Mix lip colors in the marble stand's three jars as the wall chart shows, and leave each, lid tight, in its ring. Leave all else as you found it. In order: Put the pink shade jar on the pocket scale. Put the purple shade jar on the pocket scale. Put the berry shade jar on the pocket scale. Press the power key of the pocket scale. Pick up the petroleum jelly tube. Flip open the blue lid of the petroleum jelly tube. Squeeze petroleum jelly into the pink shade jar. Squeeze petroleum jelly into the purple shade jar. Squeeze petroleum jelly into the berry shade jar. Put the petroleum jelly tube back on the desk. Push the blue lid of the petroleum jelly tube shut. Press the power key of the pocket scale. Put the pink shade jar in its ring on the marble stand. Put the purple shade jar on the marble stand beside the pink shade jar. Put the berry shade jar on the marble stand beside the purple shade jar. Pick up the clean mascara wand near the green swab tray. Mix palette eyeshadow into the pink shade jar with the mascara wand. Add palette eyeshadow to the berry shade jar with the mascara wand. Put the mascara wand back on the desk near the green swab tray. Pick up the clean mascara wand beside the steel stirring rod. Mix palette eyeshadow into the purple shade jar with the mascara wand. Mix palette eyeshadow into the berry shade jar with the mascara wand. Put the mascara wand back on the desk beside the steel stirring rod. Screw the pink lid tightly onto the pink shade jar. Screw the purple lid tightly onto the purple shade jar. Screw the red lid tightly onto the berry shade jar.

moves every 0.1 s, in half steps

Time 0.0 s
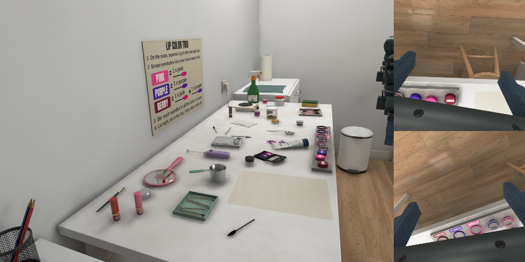C519 R678568506499600500443499418110e746525536 L641578442500600501443501418110e639535367

hold
B503499501
B509498503
B519495505
B529493507
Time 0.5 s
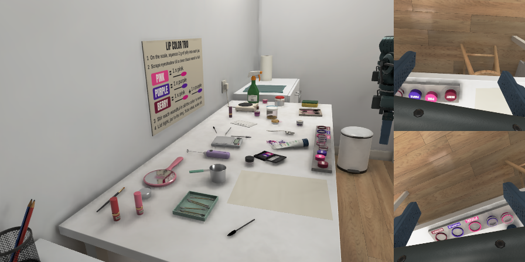C519 R673568509499600500444500417110e742525539 L637578445500600501443501418110e637535369

B539490510
B546489513
B552487514
B557486515
B562485517
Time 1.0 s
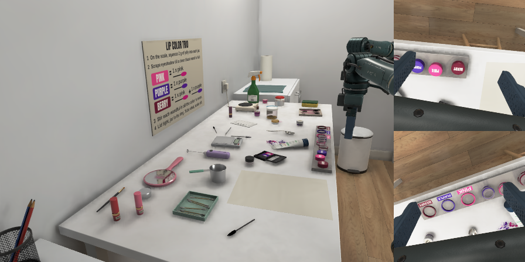C519 R650568525499600500448499414110e719525558 L617578460500600501448501415110e622535383

B566484518
B567484518
B566484518
B565484518
B562485517
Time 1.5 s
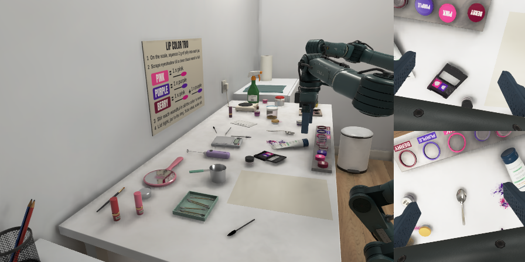C519 R617568545499600500454499411110e684525582 L589578477500600501454501411110e599535401

B558486515
B552487514
B546489512
B539491511
B530493508
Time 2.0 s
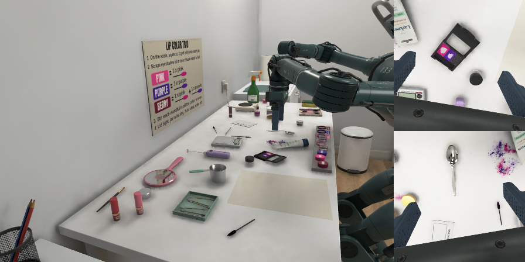C519 R594568557499600500458499409110e657525599 L568579488500600501458501409110e581535414

B520494506
B510497503
hold
hold
hold
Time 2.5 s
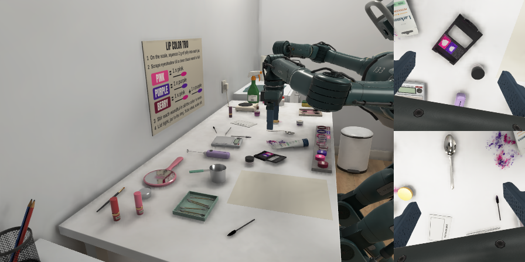C519 R590568559499600500459499409110e651525602 L565578490500600501459501409110e578535416

hold
hold
hold
L494500509505510511460
L488502518508522523460
L482502527512532536460
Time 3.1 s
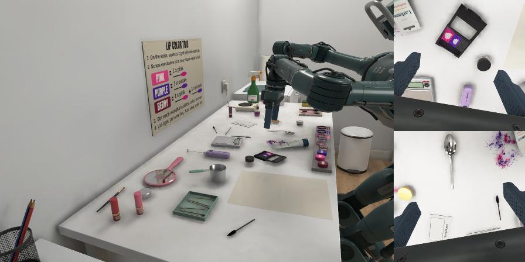C519 R590568559499600500459499409110e651525602 L564579492489599505449499414094e578535415

L477500534515538545460
L478498539518542548460
L481496539516544549465
L486492540512548550500
L492488539509550549500e507504481
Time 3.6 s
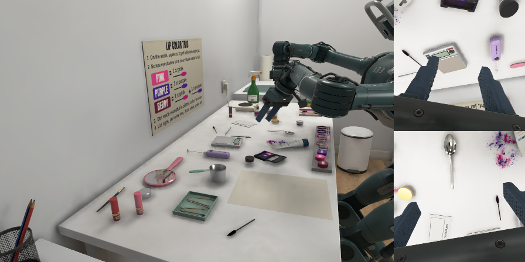C519 R590568559499600500459499409110e651525602 L559577503454583531422479440049e579537411

L498484540505550552500
L501482540504552553500
L505482540501552552500
L508482538502552554500
L518482538500552555500
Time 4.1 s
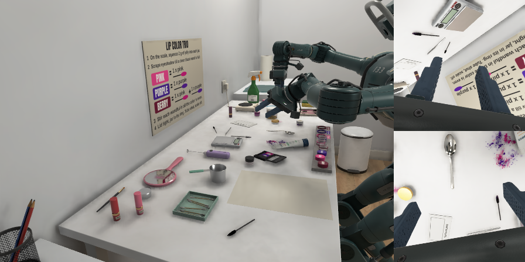C519 R590568559499600500459499409110e651525602 L560573513441555559423440479046e581540407

L526484536498552554500
L533482536494554557500
L537484533494554557500e508504480
L541486533494554557500
L544488531494554557500
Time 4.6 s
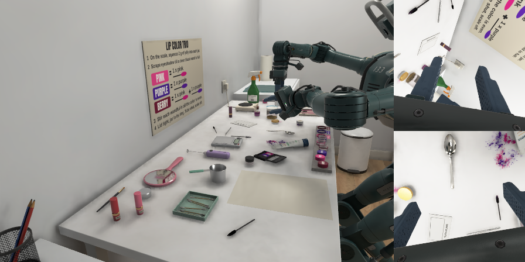C519 R590568559499600500459499409110e651525602 L570568523455530584463408513046e583543403

L548496526494552557500
L552500521493552558500
L556504516493554558500
L559506513493554558500
L561510512493554558500
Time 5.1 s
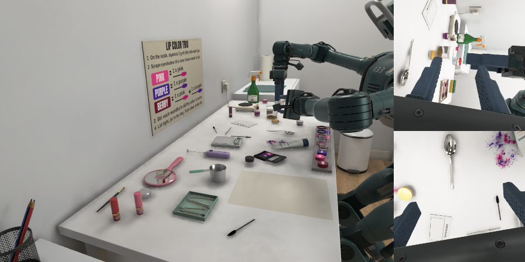C519 R590568559499600500459499409110e651525602 L585569527489520597525406522046e584544400

L562512509492554556500
L560516503493554555500
L557522496495554554500
L557528488495556554500
L556530487494556552500
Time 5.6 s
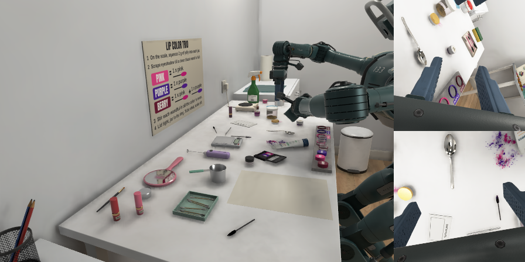C519 R590568559499600500459499409110e651525602 L601575526526529592575434499046e583540403

L555532485494554552500
L551532483494554552500
L545534477493556550500
L540536473493558548500
L532538469495558547500
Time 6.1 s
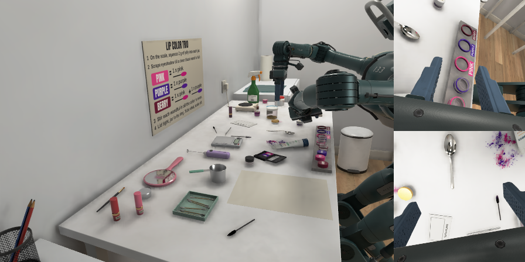C519 R590568559499600500459499409110e651525602 L614585520550552569586473457046e580534410

L528538467494558545500
L527538465492558546500
L523538466493556543500
L517530472494544535500
L511520481497530524500
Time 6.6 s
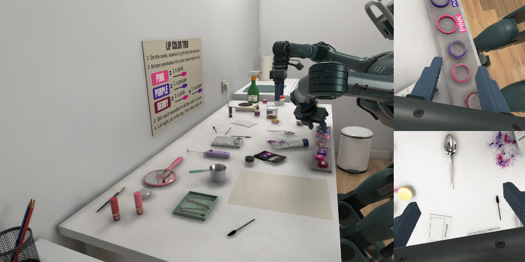C519 R590568559499600500459499409110e651525602 L619594512553575540562499421046e578528419

L506510491498516511500
hold
hold
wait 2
L517530503500500500497
L529558504e492508534
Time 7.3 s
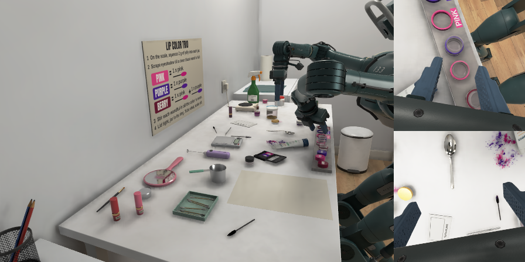C519 R590568559499600500459499409110e651525602 L621597511552577537558500419043e577528422

L524560503e491512530
L507542503e494516521
L500524500e497512509
Le499504503
hold
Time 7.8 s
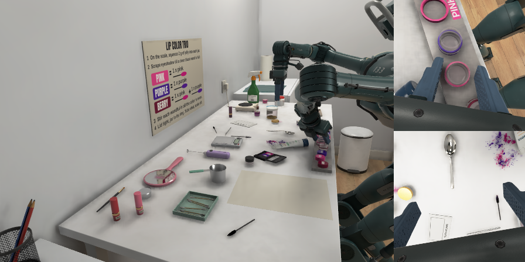C519 R590568559499600500459499409110e651525602 L624607512552576537558500419043e576531427

hold
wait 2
L500500500500498500460
L500500500500498500460
L500500500500500500463
hold
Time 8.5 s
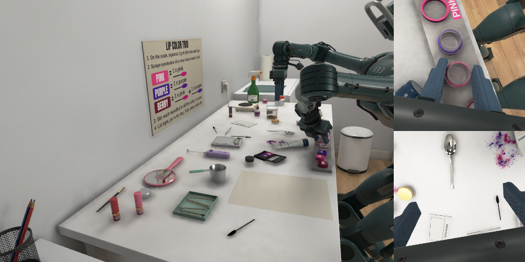C519 R590568559499600500459499409110e651525602 L624607512552576538559500419032e576531426

hold
hold
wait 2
L500480500
L494458499500498500500
L468438492500490500500
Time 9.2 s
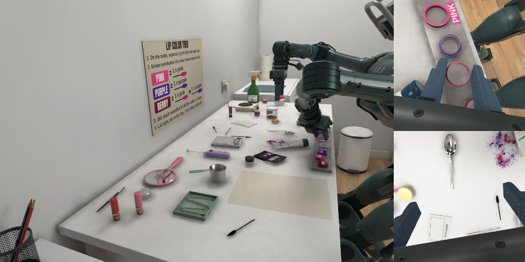C519 R590568559499600500459499409110e651525602 L623601512552577538560500420032e577529425

L438426486500480500500
L416424482500472500500
L406430481500466500500
L397438487500462500500
L390444494500460500500e523482463
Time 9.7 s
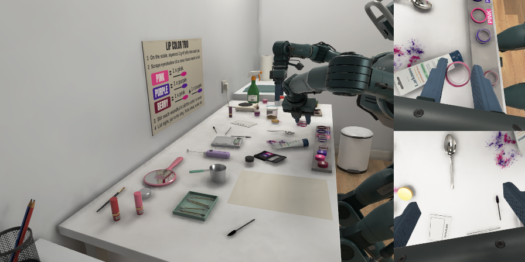C519 R590568559499600500459499409110e651525602 L598582508538577552581500441032e584524406

L386452502500458500500e517478482
L381460509500454500500
L377470517498450501500
L377480524498448501500
L376492534501446502500e491478540
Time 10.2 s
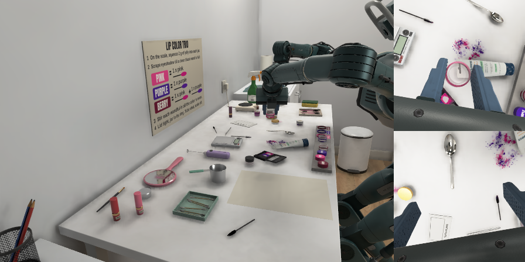C519 R590568559499600500459499409110e651525602 L566573512512577563598499482032e586519406

L381506541501448502500e486476555
L383518551501448502500e482476574
L390528559501448502500e479482588
L399540565499450503500e478500596
L410550570499452503500e477516602
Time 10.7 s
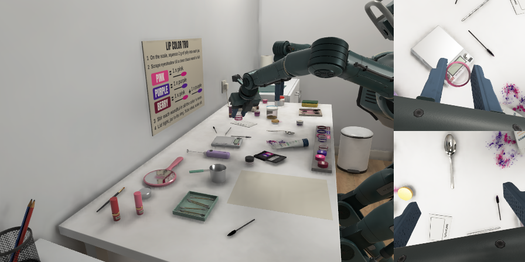C519 R590568559499600500459500409110e651525602 L536580527482577561596500529032e581515426

L423562575501456502500e478536604
L434570578501460502500e482550606
L447574569500466500500e490556600
L458570559501474502500e497556589
L477556537501484502500e498548554
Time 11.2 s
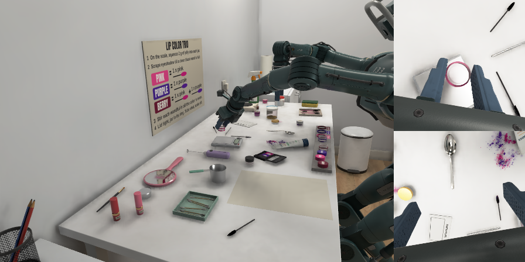C519 R590568559499600500459499409110e651525602 L521598544463577552582500557032e577528452

L493538514
L501520502
hold
hold
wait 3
L501502502
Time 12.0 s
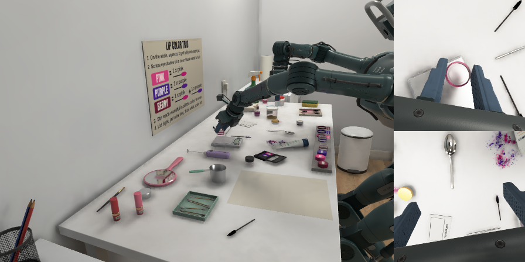C519 R590568559499600500459499409110e651525602 L521601545463577552581500558032e576532455

L500504500
L500508500
L500510500
L500510500
L500510500
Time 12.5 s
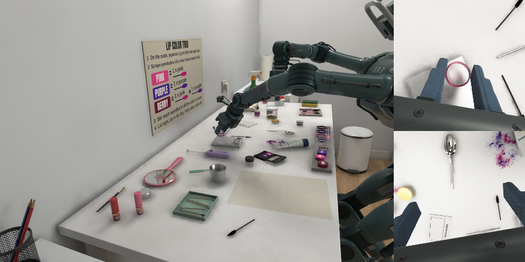C519 R590568559499600500459499409110e651525602 L521603545463577552581500558032e576533455

L500512500
L500512500
L500510500
L500510500
L500510500
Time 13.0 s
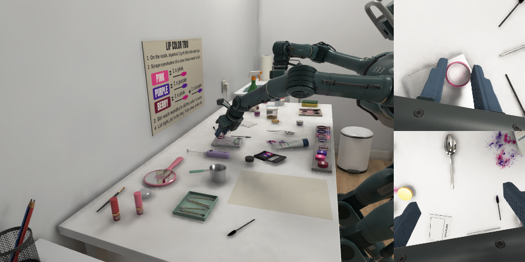C519 R590568559499600500459499409110e651525602 L521606545462577552581500558032e576535456

L500500500
hold
hold
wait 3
L502500499500500500511
hold
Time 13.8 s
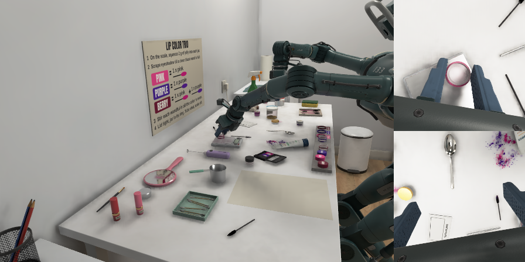C519 R590568559499600500459499409110e651525602 L521606545463577552581500558032e576534456

hold
hold
hold
hold
L500478500500502500503
L511460498500506500500
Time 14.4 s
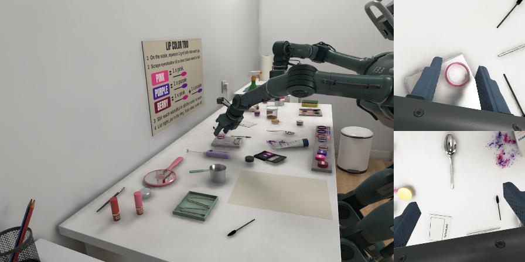C519 R590568559499600500459499409110e651525602 L521603545463577553582500557046e576534455

L552460492498526501500
L600478484497548499500
L625488479500560500500
L633496476502566499500
L636500474499568498500
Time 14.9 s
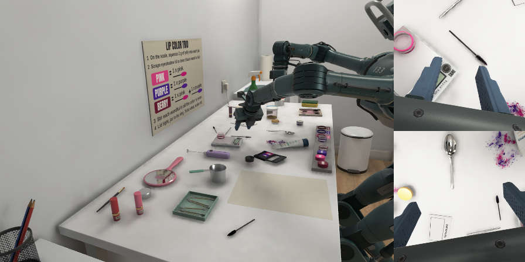C519 R590568559499600500459499409110e651525602 L549598539491577564599501514046e575531438

L638502473499568498500
L640500472500568500500e500528457
L637500471499568498500e501520473
L637500471499568498500
L638502469499568498500
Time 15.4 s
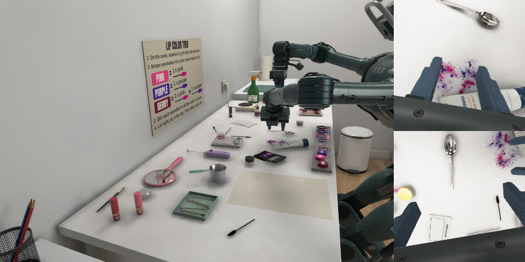C519 R590568559499600500459499409110e651525602 L586598532529577557588501453046e575537427

L638500466499568498500
L637500464499568498500
L633500465499568498500e496510529
L628500465499566498500e495504539
L601500471499552498500e497502538
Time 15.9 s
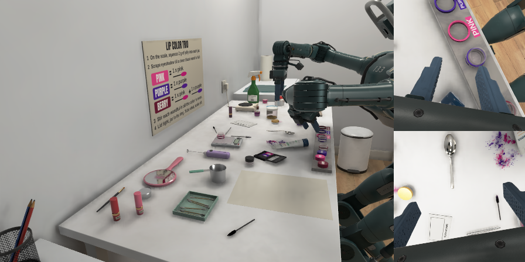C519 R590568559499600500459499409110e651524602 L620597522556577529546500411046e574541432

L570500480499536498500
L536500488500518500500
hold
L500500500
hold
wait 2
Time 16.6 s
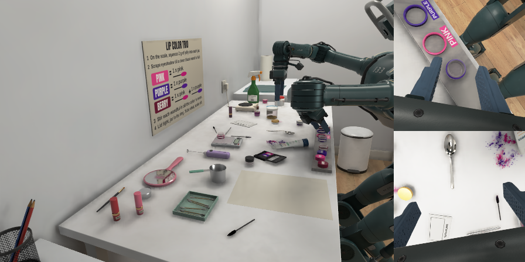C519 R590568559499600500459499409110e651525602 L627597520560577523535500406046e574541436

L512524507501500497497
L521548510
L516550506
L505538504
L500520500
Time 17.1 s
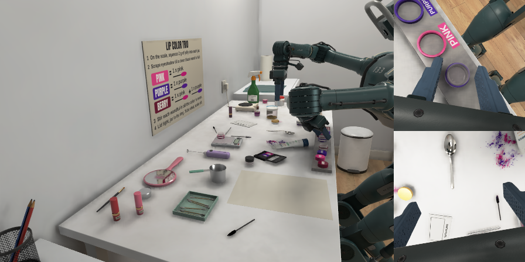C519 R590568559499600500459499409110e651525602 L630606522561576523535500406043e574546439

hold
L500500500
hold
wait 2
L500500500500500500460
L500500500500500500460
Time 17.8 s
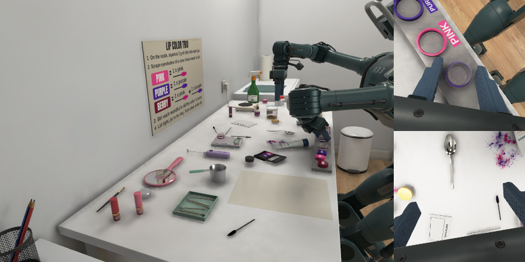C519 R590568559499600500459499409110e651525602 L630607522560576523535500406039e574547439

L500500500500500500460
L500500500500500500466
hold
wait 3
L500480500
L493460500500496500500
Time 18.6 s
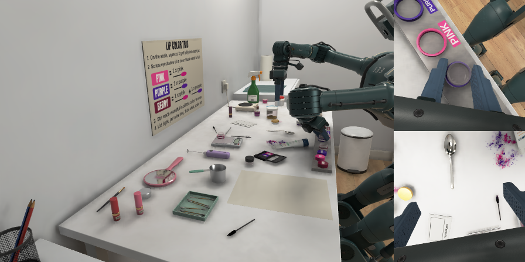C519 R590568559499600500459499409110e651525602 L630606522561576523535500406031e574546439

L461448507500480500500
L424446512499462498500e503464455
L397454515499450498500
L384464517500444500500
L378474519501442502500
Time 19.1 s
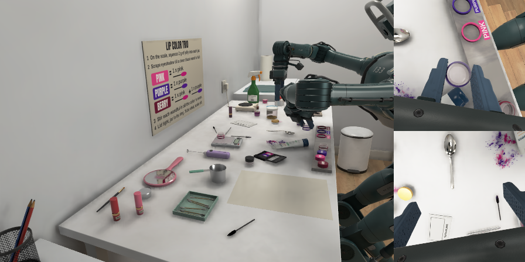C519 R590568559499600500459499409110e651525602 L609593525549576542566499424031e575538428

L377480517501440502500
L374486517500438500500e508476476
L371490516500440500500e506476487
L372494513500440500500e503480498
L374498512500440500500e502480506
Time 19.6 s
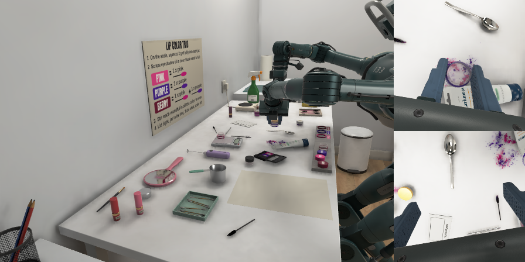C519 R590568559499600500459499409110e651525602 L575590529520576562596499471031e576533422

L372504513498438501500
L371506512499438503500
L371512509501440502500
L373516508501440502500
L376524508498440501500e497482564
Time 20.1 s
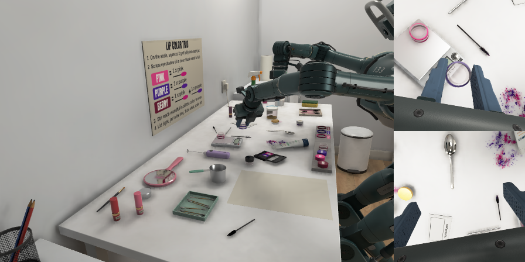C519 R590568559499600500459500409110e651525602 L541592532483576562596499527031e576529430

L383530508498444501500e498490573
L410540505499456503500
L442550503501472502500
L472546502500486500500
L491534501
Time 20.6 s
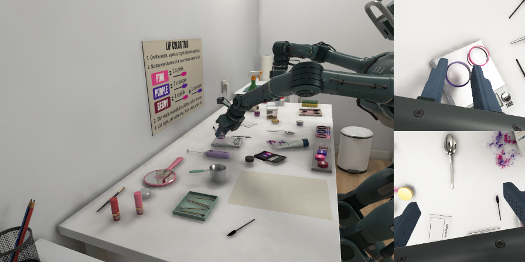C519 R590568559499600500459499409110e651525602 L520603533463577553581499558031e575531444

L501518502
hold
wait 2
L500500500
L500502500
L500506500
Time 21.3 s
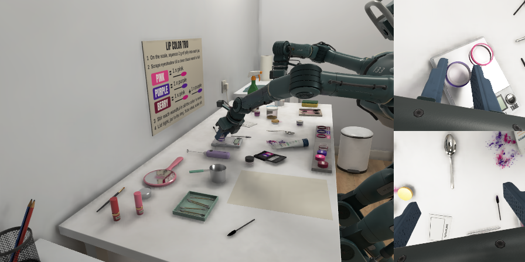C519 R590568559499600500459499409110e651525602 L520605533463577552581499558031e575533445

L500510500
L500510500e499510498
L500510500e498514497
L499512498e498514497
L500500500e503492501
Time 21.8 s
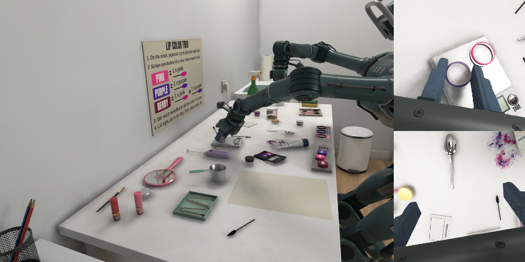C519 R590568559499600500459499409110e651525602 L520607533463576553581500558031e575535444

Le502492503
L500500500
hold
hold
hold
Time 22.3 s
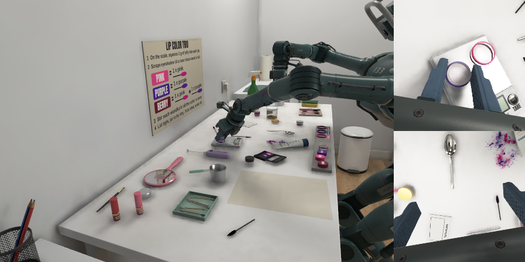C519 R590568559499600500459499409110e651525602 L520607533463577552581499558031e575534445

L500500500500500500512
hold
hold
hold
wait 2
L500480500500500500503
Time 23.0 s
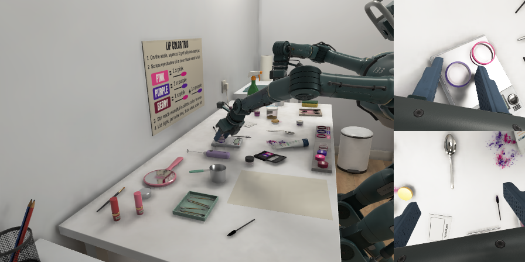C519 R590568559499600500459499409110e651525602 L520607533463577552581499558043e575534445

L509460496500504500500
L546454486501520502500
L588462473500540500500
L613472464500552500500
L622482460500556500500
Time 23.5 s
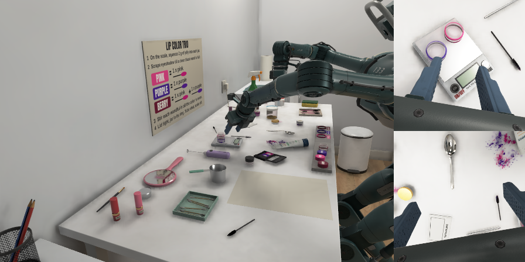C519 R590568559499600500459499409110e651525602 L536597528477576560593500537046e576529429

L625490460500558500500
L627494459500558500500e515520425
L627496456500558500500e517516436
L629496455500560500500
L628500454499560498500
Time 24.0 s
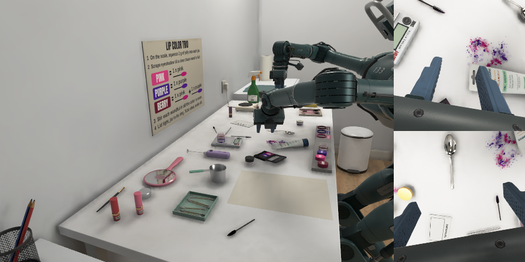C519 R590568559499600500459499409110e651525602 L569594516509576564599501484046e580534410

L628502454499558498500
L629506452499560498500
L628506451500560500500e510510479
L625510450499558498500e506508484
L619512452499556498500e501510494
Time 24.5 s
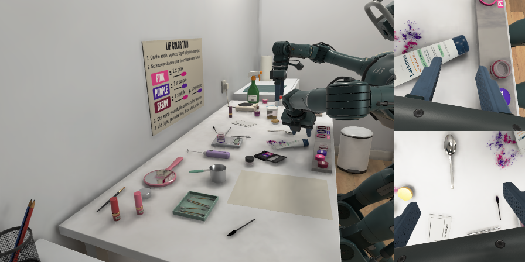C519 R590568559499600500459499409110e651525602 L603595503540577550577501436046e583538402

L596512460499546498500e498508504
L567508470500532500500
L535504484500516500500
L511502495499506498500
hold
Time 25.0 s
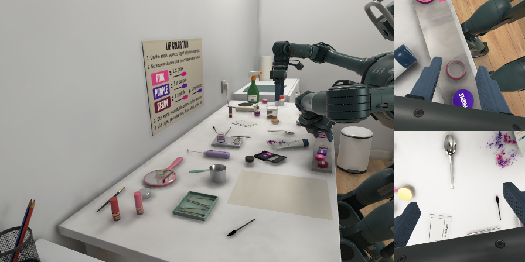C519 R590568559499600500459499409110e651525602 L618597497552577538559501419046e583539402

hold
L508524509500500500497
L516546513
L514548510
L505536504
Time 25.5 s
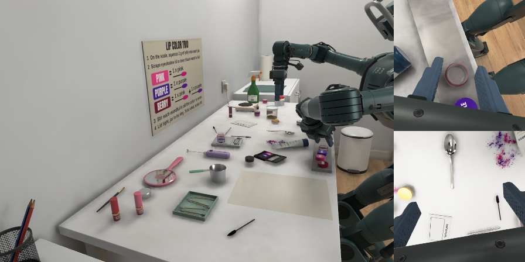C519 R590568559499600500459499409110e651525602 L620605499552576538558500419043e581542406

L500520500
hold
hold
L500500500
L500500500500500500460
L500500500500500500460
